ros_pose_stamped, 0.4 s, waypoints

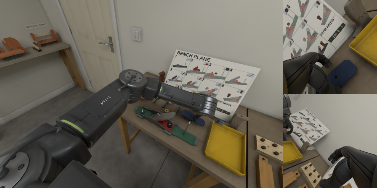R 431 -399 1041, 41 9 -91, 89 19 42, 52, tips 11 7 104, 18 72 105, 3 72 105, -8 31 50, -17 32 45. L 588 -52 885, 3 13 -99, -99 14 -1, 60, tips 12 -3 105, 20 -76 105, 6 -76 105, -8 -34 55, -18 -33 50. Base. Camera 127 37 1376, 65 35 -67, 47 -88 0
right_pose: {position: {x: 0.4313, y: -0.3994, z: 1.0412}, orientation: {x: 0.615, y: 0.758, z: 0.168, w: 0.135}}
right_gripper: {position: 0.0522}
right_thumb: {thumb_x: 0.0105, thumb_y: 0.0072, thumb_z: 0.1042}
right_index: {index_x: 0.0177, index_y: 0.0721, index_z: 0.1051}
right_middle: {middle_x: 0.0034, middle_y: 0.0719, middle_z: 0.1053}
right_ring: {ring_x: -0.0081, ring_y: 0.0312, ring_z: 0.0501}
right_little: {little_x: -0.0173, little_y: 0.0316, little_z: 0.0453}
left_pose: {position: {x: 0.5883, y: -0.0524, z: 0.8847}, orientation: {x: -0.655, y: 0.753, z: 0.037, w: 0.053}}
left_gripper: {position: 0.0600}
left_thumb: {thumb_x: 0.0124, thumb_y: -0.0030, thumb_z: 0.1046}
left_index: {index_x: 0.0201, index_y: -0.0755, index_z: 0.1053}
left_middle: {middle_x: 0.0056, middle_y: -0.0756, middle_z: 0.1054}
left_ring: {ring_x: -0.0081, ring_y: -0.0336, ring_z: 0.0550}
left_little: {little_x: -0.0179, little_y: -0.0329, little_z: 0.0497}
base: {forward: 0.0000, left: 0.0000, turn_left: 0.000}

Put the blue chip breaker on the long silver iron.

right_pose: {position: {x: 0.4313, y: -0.3993, z: 1.0412}, orientation: {x: 0.615, y: 0.758, z: 0.168, w: 0.135}}
right_gripper: {position: 0.0517}
right_thumb: {thumb_x: 0.0108, thumb_y: 0.0074, thumb_z: 0.1041}
right_ring: {ring_x: -0.0083, ring_y: 0.0312, ring_z: 0.0497}
right_little: {little_x: -0.0161, little_y: 0.0315, little_z: 0.0456}
left_pose: {position: {x: 0.5884, y: -0.0489, z: 0.8641}, orientation: {x: -0.655, y: 0.753, z: 0.037, w: 0.053}}
left_gripper: {position: 0.0597}
left_thumb: {thumb_x: 0.0124, thumb_y: -0.0028, thumb_z: 0.1045}
left_index: {index_x: 0.0201, index_y: -0.0757, index_z: 0.1053}
left_middle: {middle_x: 0.0056, middle_y: -0.0758, middle_z: 0.1054}
left_ring: {ring_x: -0.0082, ring_y: -0.0336, ring_z: 0.0551}
left_little: {little_x: -0.0178, little_y: -0.0329, little_z: 0.0498}
base: {forward: 0.0000, left: -0.0003, turn_left: 0.000}
